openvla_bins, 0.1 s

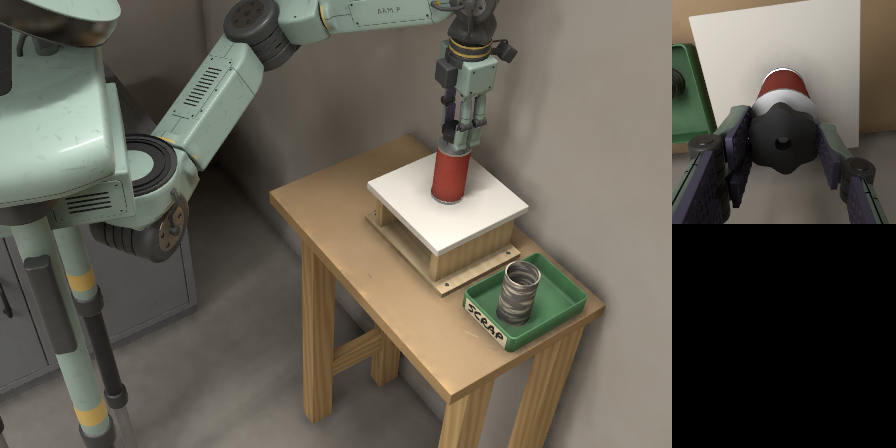R 197 -155 1401, -2 71 70, -44 -63 63, 45. Base. Camera 1897, 2 -71 -70

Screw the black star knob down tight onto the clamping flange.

128 128 128 128 134 133 80 128 128 128
